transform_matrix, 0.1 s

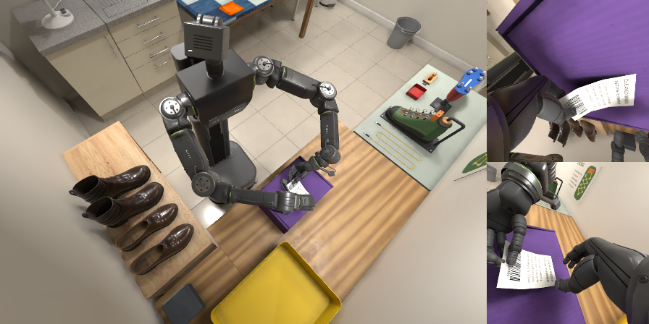R 608 73 173, -11 19 -98, 54 84 10, 30, tips 13 16 105, 17 59 105, 3 59 105, -11 60 102, -23 60 92. L 518 97 156, 24 -94 -24, 66 -3 75, 0, tips 13 -33 104, 17 -42 105, 3 -42 105, -10 -38 102, -23 -40 92. Base. Camera 671 -294 1086, -35 25 -90, 56 83 2
right matrix: -0.837 0.536 -0.109 0.608 0.512 0.838 0.188 0.073 0.192 0.102 -0.976 0.173; gripper: 0.030; thumb: 0.013 0.016 0.105; index: 0.017 0.059 0.105; middle: 0.003 0.059 0.105; ring: -0.011 0.060 0.102; little: -0.023 0.060 0.092
left matrix: 0.714 0.659 0.237 0.518 0.337 -0.026 -0.941 0.097 -0.614 0.752 -0.241 0.156; gripper: 0.000; thumb: 0.013 -0.033 0.104; index: 0.017 -0.042 0.105; middle: 0.003 -0.042 0.105; ring: -0.010 -0.038 0.102; little: -0.023 -0.040 0.092
base: 0.000 0.000 0.000

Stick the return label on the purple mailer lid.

right matrix: -0.837 0.537 -0.103 0.606 0.513 0.837 0.189 0.102 0.188 0.106 -0.976 0.169; gripper: 0.021; thumb: 0.013 0.021 0.105; index: 0.017 0.054 0.105; middle: 0.003 0.054 0.105; ring: -0.011 0.055 0.102; little: -0.023 0.055 0.092
left matrix: 0.713 0.660 0.237 0.517 0.338 -0.027 -0.941 0.097 -0.614 0.751 -0.243 0.154; thumb: 0.013 -0.042 0.101; index: 0.017 -0.036 0.103; middle: 0.004 -0.038 0.103
base: 0.000 0.000 0.001
